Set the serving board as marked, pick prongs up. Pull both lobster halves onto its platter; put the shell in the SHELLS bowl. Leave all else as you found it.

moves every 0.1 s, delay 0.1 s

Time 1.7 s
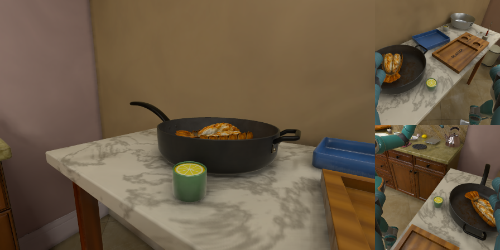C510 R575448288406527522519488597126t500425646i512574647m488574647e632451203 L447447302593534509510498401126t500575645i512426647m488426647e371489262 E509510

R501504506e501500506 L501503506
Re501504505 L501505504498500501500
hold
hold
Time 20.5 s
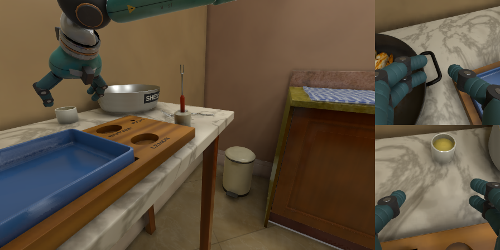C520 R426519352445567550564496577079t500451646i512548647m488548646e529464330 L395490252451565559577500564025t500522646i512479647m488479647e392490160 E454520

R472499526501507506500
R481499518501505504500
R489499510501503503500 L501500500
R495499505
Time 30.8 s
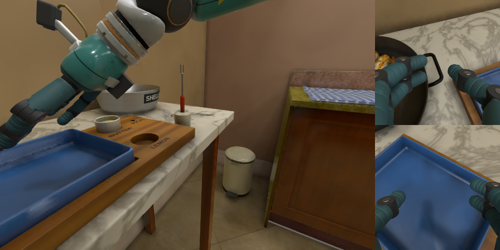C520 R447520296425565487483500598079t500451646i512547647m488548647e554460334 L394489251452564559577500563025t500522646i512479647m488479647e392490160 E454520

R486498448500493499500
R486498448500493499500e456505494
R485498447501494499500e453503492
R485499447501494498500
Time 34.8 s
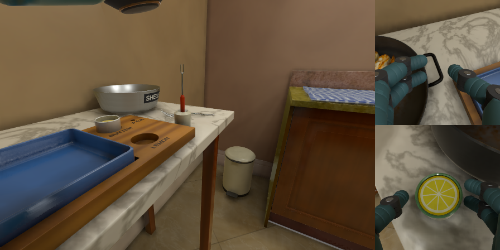C520 R416534211437569465451500587065t500456646i512539647m488539646e485477296 L394489251452564559578500563025t500522646i512479647m488479647e392490160 E454520

Rt500505500i500495500m500495500
Rt500505500i500495500m500495500
Rt500505500i500495500m500495500
Rt500505500i500495500m500495500
Rt500505500i500495500m500495500
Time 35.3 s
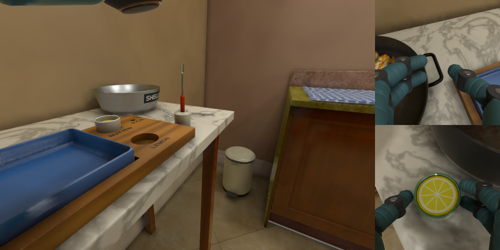C520 R416534211437569465451500587054t500462646i512533647m488533647e486477296 L394489251452564559578500563025t500522646i512479647m488479647e392490160 E454520

Rt500500499i500494500m500495500
Rt500503499i500498499m500498499
Rt500508499i500495499m500496499
Rt500514498i500494498m500494499
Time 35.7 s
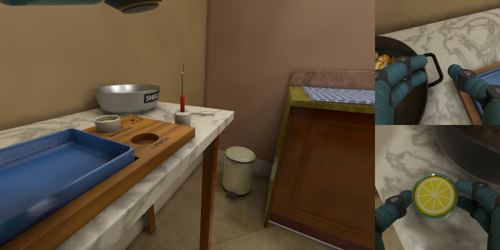C520 R416534211437569465451500587051t500463645i512531647m488531646e486477296 L394489251452564559578500563025t500522646i512479647m488479647e392490160 E454520

Ri500493498m500493499
Ri500491498m500491499
hold
Rm500491498
hold
R500498500
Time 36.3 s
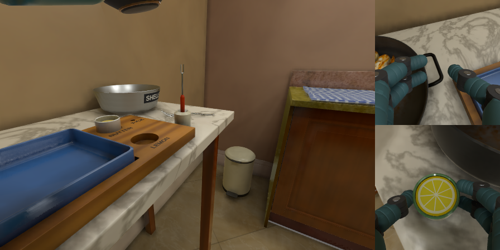C520 R416534211437569465451500587049t500465645i512531646m488531646e486477296 L394489251452564559578500563025t500522646i512479647m488479647e392490160 E454520

R500493500
R501483502
R503473505
R508469514500502500500
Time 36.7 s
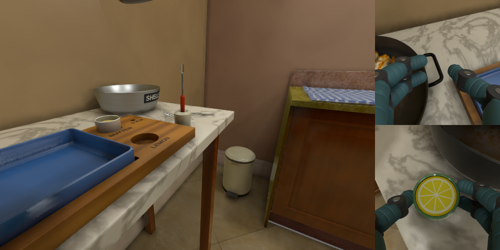C520 R416527212437569465451500587049t500465645i512531646m488531646e486472298 L394489251452564559578500563025t500522646i512479647m488479647e392490160 E454520

R514473527500504500500
R519478539500505500500e526481531
R523484545500505500500e532483535
R524487546500505500500e536487535
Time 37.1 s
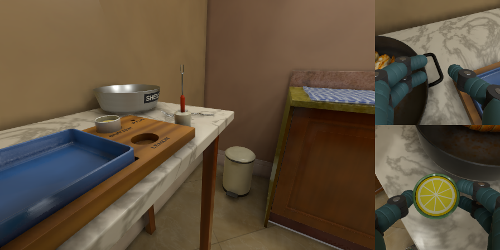C520 R424518227435569469457500590049t500465645i512531646m488531646e496464310 L394489251452564560578500563025t500522646i512479647m488479647e392490160 E454520

R524489547500506499500e539490533
R524488548500506500500e543488531
R525489548500506500500e546487528
R525489548500506499500e548488525
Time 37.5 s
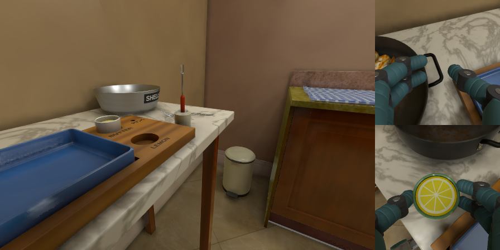C520 R435513247432569475465500594049t500465645i512531646m488531646e515460323 L394489251452564560578500563025t500522646i512479647m488479647e392490160 E454520

R524487547500506500500e551486520
R523488547500506500500
R523489547500506500500
R524490547500506499500
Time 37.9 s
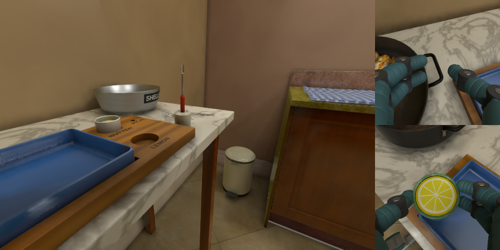C520 R445508268430569481474500597049t500465645i512531646m488531646e538454331 L394489251452564560578500563025t500522646i512479647m488479647e392490160 E454520

R525490547500506499500
R524493548500506500500e555489500
R524498549500506500500e553492497
R524503548501506500500e549497495
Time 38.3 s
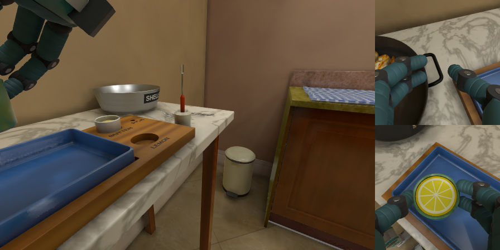C520 R456505288429569487483501598049t500465645i512531646m488531646e561450331 L394489251452564560578500563025t500522646i512479647m488479647e392490160 E454520

R525509547501506500500e545501493
R524514547500507500500e541504492
R523519546500507499500e533505492
R522521545500507499500e528504492
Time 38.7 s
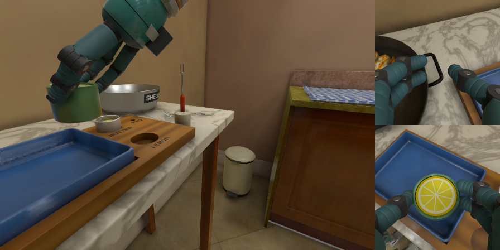C520 R466510309428569494492500600049t500465645i512531646m488531646e579452328 L394489251452564560578500563025t500522646i512479647m488479647e392490160 E454520

R522523543500506500500e524504492
R520523538500505500500
R516524531500505500500
R510521520
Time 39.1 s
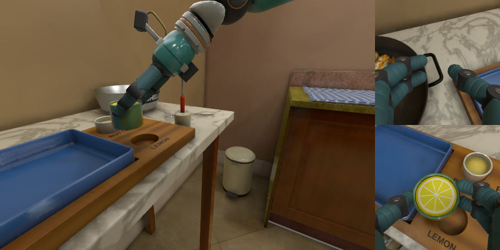C520 R475521325428569500500500600049t500465645i512531646m488531646e587454325 L394490251452564559578500563025t500522646i512479647m488479647e392490159 E454520

R504516509
R501510502
hold
R500501500
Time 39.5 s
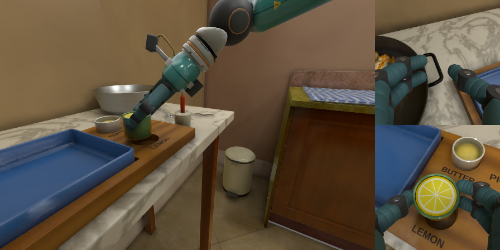C520 R476525327428569501501500600049t500465645i512531646m488531646e587456326 L394490251452564559578500563025t500522646i512479647m488479647e393490160 E454520

hold
hold
R503501501
R506503501
R507506501
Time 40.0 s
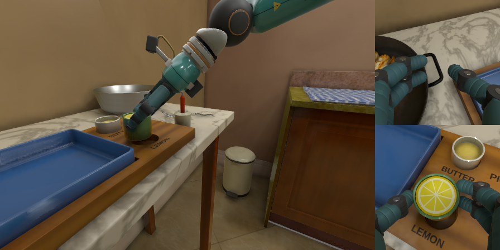C520 R477526328428569501501500600049t500465645i512531646m488531646e588456325 L394490251452564559578500563025t500522646i512479647m488479647e393490160 E454520

R506508501
R503509501
R501509501
R500509500
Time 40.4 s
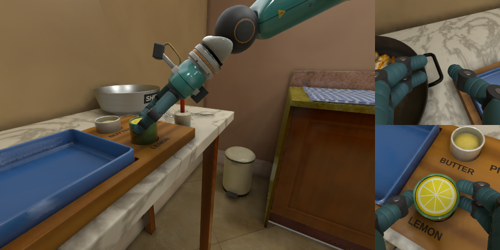C520 R479529328428569501501500600049t500465645i512531646m488531646e588457325 L394489251452564559578500563025t500522646i512479647m488479647e393490160 E454520

R500507500
R500504500
hold
hold
